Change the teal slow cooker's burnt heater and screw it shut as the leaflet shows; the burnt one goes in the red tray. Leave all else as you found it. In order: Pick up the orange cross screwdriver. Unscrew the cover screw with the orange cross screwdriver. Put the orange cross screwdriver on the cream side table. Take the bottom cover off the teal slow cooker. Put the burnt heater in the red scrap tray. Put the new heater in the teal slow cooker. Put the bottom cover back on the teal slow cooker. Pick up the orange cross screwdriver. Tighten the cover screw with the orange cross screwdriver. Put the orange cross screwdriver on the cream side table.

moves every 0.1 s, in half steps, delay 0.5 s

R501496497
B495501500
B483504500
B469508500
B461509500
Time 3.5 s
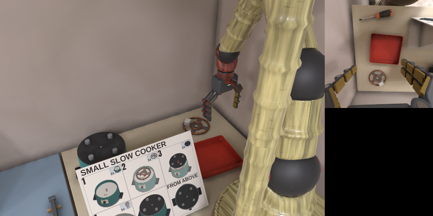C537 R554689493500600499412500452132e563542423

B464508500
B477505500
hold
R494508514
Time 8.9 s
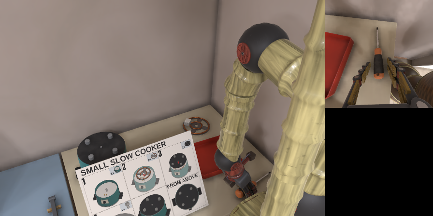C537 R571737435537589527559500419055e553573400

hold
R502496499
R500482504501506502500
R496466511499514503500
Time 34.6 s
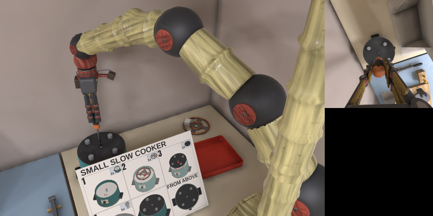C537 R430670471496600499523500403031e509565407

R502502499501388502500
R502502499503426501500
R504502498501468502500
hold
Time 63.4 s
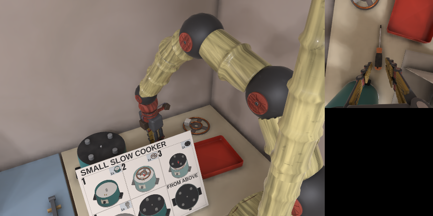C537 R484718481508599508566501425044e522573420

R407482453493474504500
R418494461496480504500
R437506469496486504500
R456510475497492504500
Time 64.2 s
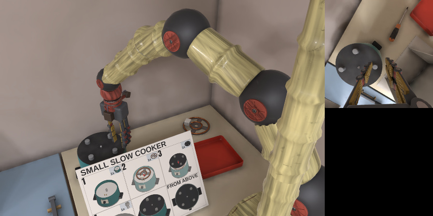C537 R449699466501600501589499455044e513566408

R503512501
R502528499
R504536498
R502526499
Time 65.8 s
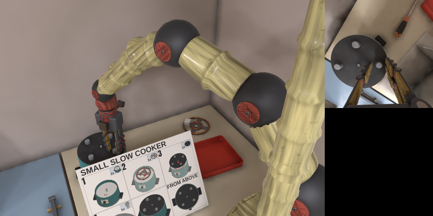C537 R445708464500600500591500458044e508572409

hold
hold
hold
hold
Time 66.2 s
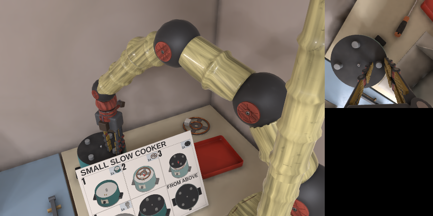C537 R445708464500600500591500458034e508572409

R504494498
R504488498
R502482499
R503478501
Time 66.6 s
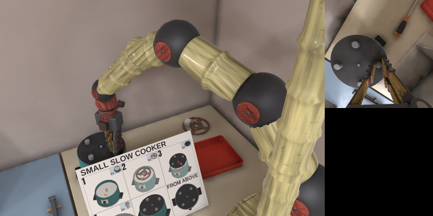C537 R445708464500600500591500458020e508573409

R504478500
R504482500
hold
hold
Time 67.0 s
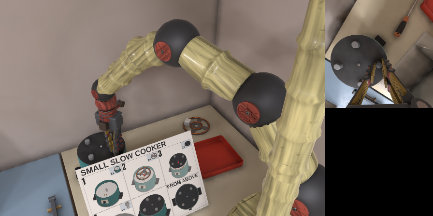C537 R445707464500600500591500458020e508572409

hold
R516470514
R534444532
R553436556
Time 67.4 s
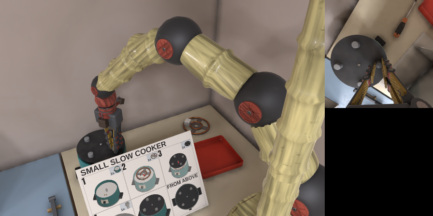C537 R445704464500600500591500458020e509570408

R568452569
R575470577
R575482581
R576496578
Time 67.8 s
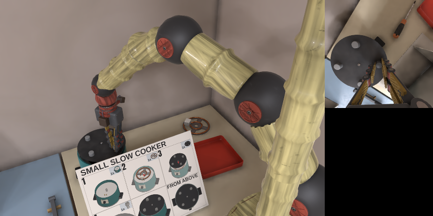C537 R447701466500600500591500458020e509570408

R576508578
R574524575
R570538572
R561556563
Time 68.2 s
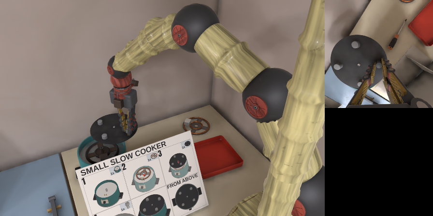C537 R460693479500600500591500458020e518565413

R553570556
R544586543
R535594534
R525598523
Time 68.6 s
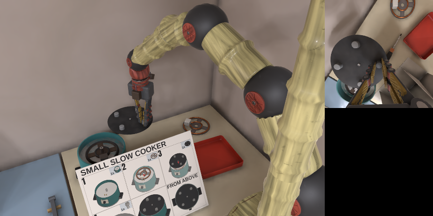C537 R475696495500600499591500458020e525568421

R519596515
R510586506
R504570500
R502550499
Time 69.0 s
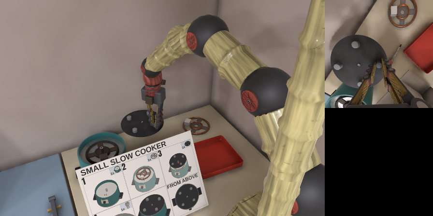C537 R485712506500600499591499458020e528578431

R501534497
R499514498
R501502497
hold
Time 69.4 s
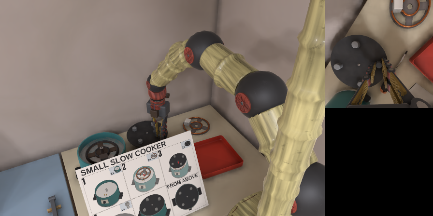C537 R489731509500600499591499458020e527592438

hold
R502496499500500500530
hold
hold
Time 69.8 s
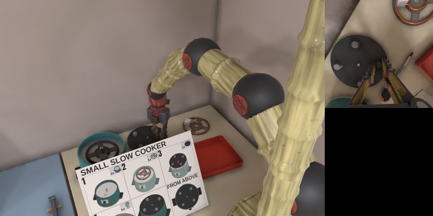C537 R488738509500600500591500458020e526597440

hold
hold
hold
hold
hold
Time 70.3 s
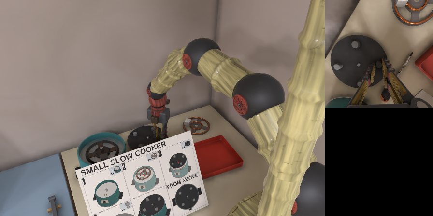C537 R488738509500600500591500458020e526597440

R502490499
R499456498501496502500
R495416494501490502500
R480386479500480500500
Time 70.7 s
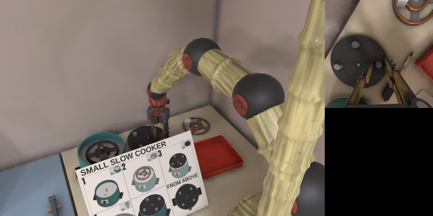C537 R488738509500600500591500458044e526597440

R464384460499474498500
R442398444499468498500
R429416431498464501500
R417436421498462501500
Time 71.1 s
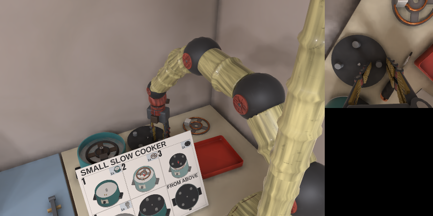C537 R488736509500600500591500459050e526595439

R413448416497462499500
R408462412499460498500
R407474410498460501500
R406484408498462501500
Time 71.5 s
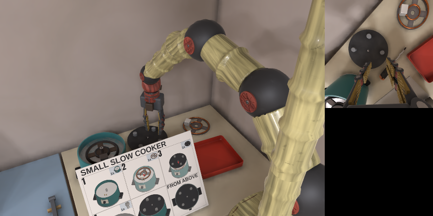C537 R481714502500600501597500474050e525580430

R408492412498466501500
R414500418498472501500
R427506427498476501500
R444510443498482501500
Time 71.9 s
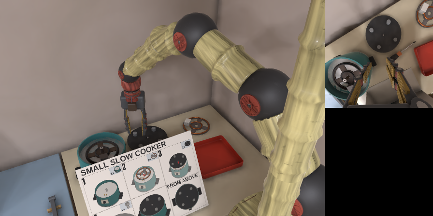C537 R463703486500600501600500501050e518572419

R461510459499488503500
R480508479
hold
hold
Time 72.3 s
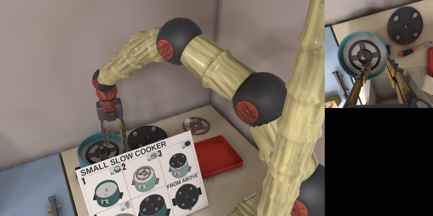C537 R443702469501600500597499525050e508573411

R504494498500500500500
R504496498
hold
R502500499
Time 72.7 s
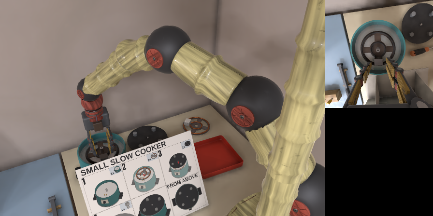C537 R434705460500600500594500534050e503575407

R502512499
R504528498500502500500
R504534498
R502530499
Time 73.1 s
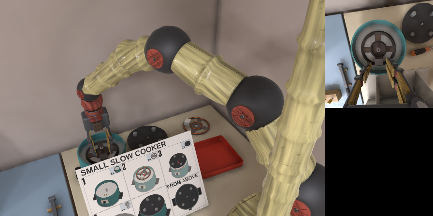C537 R433704460500600500594500534050e503575407

R502514499
hold
hold
hold
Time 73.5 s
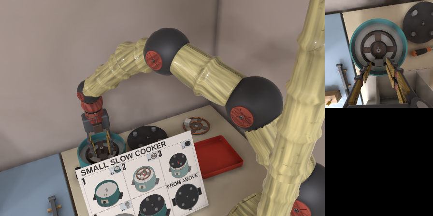C537 R433708460500600500594500534050e502577407

hold
R502496499500500500460
R502496499500500500460
R504496498501500502460
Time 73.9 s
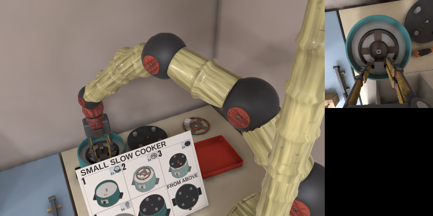C537 R433712460500600500594500534050e501579408

hold
hold
R503494501500500500460
R502496499500500500460
R502496499500500500465
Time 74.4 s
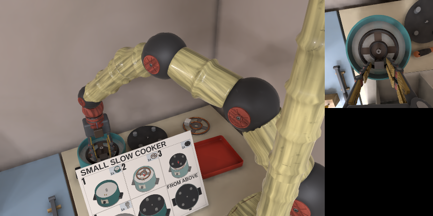C537 R433712460500600500594500534050e501580408

hold
hold
hold
hold
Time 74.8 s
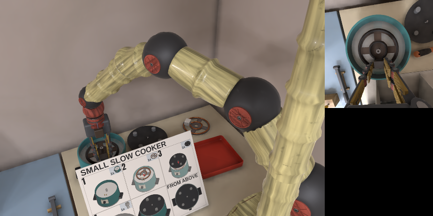C537 R434712460500600500594500534032e501579408

R502492499
R502486499
R502474499
R502462499
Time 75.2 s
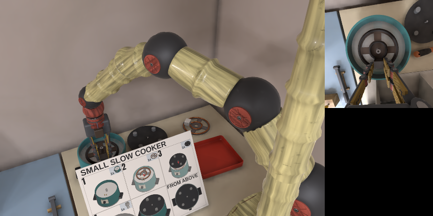C537 R434712460500600500594500534031e501579408

R502452499
R504446498
R517444507
R542444521500504500500
R572456535498508501500
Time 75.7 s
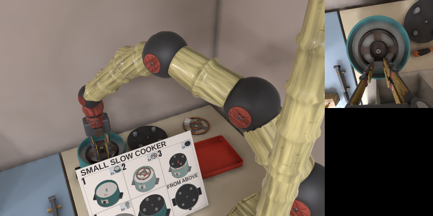C537 R433710460500600500594500534031e501578408

R591470546500510500500
R602486547499510498500
R605494543499512498500
R607498538499514498500
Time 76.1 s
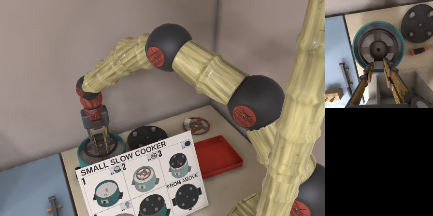C537 R434701461500600500594500534031e504572406

R609500534502514499500
R611504529502514499500
R612506526502514499500
R611510520501516497500
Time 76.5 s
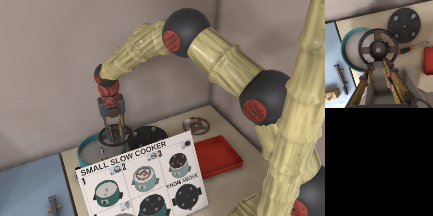C537 R451695469499600500596501528031e514565408

R611510516499516498500
R613514510499516498500
R613518506500516500500
R611520502502516499500
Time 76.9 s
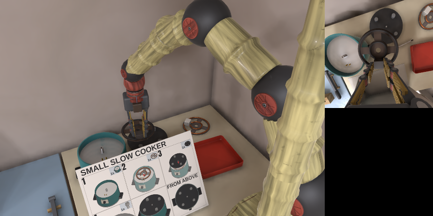C537 R472695476499600500598501518031e526560411

R610524496501516497500
R608528492501514497500
R608534488501514497500
R606540484499514498500
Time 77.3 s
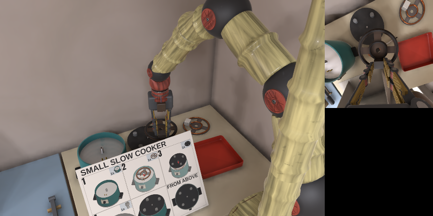C537 R495699479499600499600501507031e536557413

R603548482499512498500
R589556482502512499500
R573562481502510499500
R553562485501508497500
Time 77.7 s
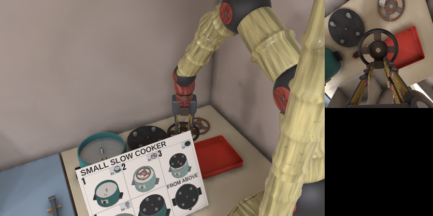C537 R517704478500600500600500496031e546556414

R531556491501506497500
R512540494
R503516496
hold
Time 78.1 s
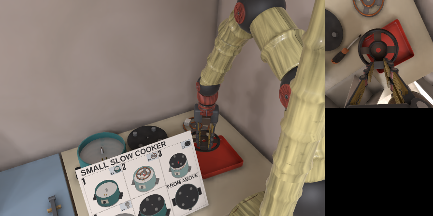C537 R537714474500600499599500487031e554558418

Re498500514
hold
hold
hold
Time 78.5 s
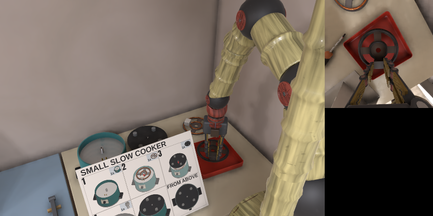C537 R545726472500600499598499482031e556565423

hold
hold
R499496498
hold
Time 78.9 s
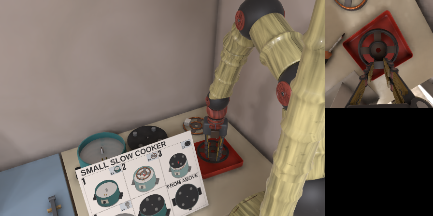C537 R545726472501600500598499482031e556564424

R499496498
hold
R501496497
R501500497
R503520496
R503540496
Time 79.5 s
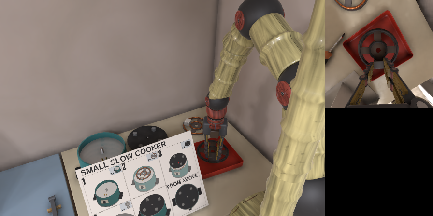C537 R544727472501600500598499482031e556564424

R502546495
R501534497
R502516499
hold
R501500497
hold
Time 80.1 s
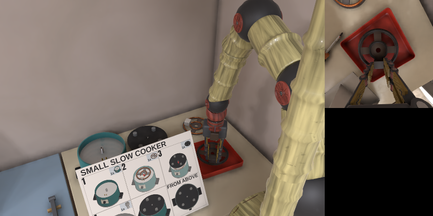C537 R545731471501600499598499483031e556568426

R501500497500500500519
hold
hold
hold
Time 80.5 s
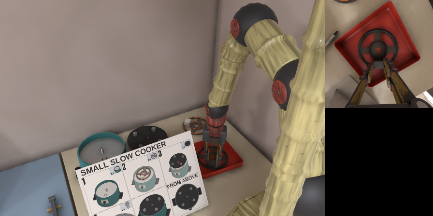C537 R545736472501600500598499482031e555571429

hold
hold
hold
hold
R500492500
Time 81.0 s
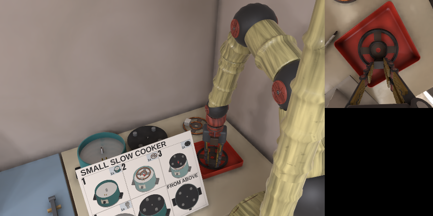C537 R545736471501600499598499482033e555571429

R496466511501508502500
R491442527501520502500
R482442561500540500500
R472464590498560501500
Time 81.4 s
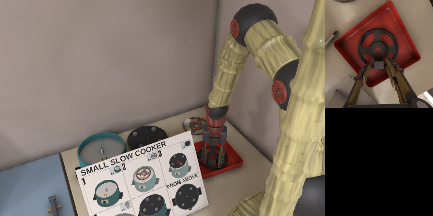C537 R545736471501600500598499482050e555571429

R464484610498576501500
R464494615500584500500
R467498608502588499500
R469496603503590501500
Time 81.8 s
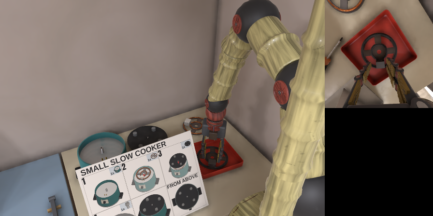C537 R544729475500600500596500473050e556568427

R468498601503590501500
R467500604503588501500
R466504605502586499500
R466504605503582501500
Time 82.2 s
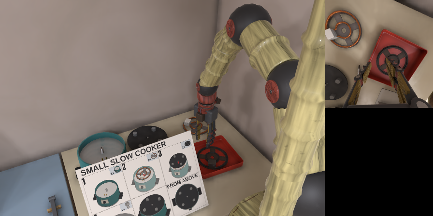C537 R537726498500600499569499428050e553573434

R469504594503570501500
R475504582503556501500
R479502565503540501500
R484500548503528501500
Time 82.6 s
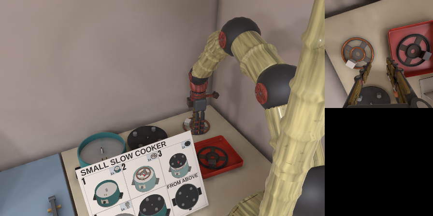C537 R531727520500600499513499401050e551585443

R490498525503514501500
hold
hold
hold
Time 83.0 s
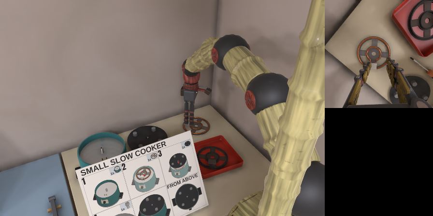C537 R525729539500600499467499406050e548601452

R499514498
R498532501
R497540499
R497530499
